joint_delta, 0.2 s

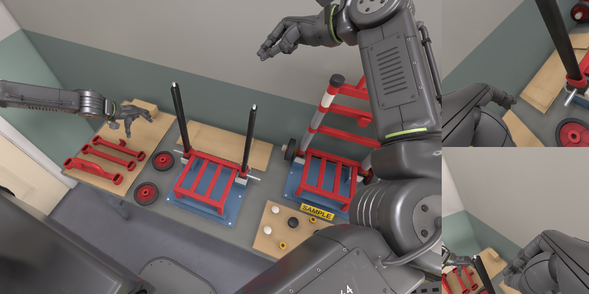R joints 100 38 -76 67 129 -75 15, 574 -102 599, -45 56 -70, 82 57 -7, 0, tips 12 35 104, 20 41 105, 5 41 105, -8 35 51, -18 33 46. L joints 89 69 -120 110 45 -31 58, 496 291 224, -1 -7 -100, -98 19 0, 81, tips 12 10 103, 20 -87 105, 5 -89 106, -9 -34 55, -18 -33 50. Torso joints 824. Base. Camera 154 -222 890, 50 26 -83, 46 -89 0

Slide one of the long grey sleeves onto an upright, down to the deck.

R536515457545460520628500t501503498i499498500m500498499r500500500l500500501 L500500500500501500499500t500500500i500499500m500500500r500500500l500500500 B500500500
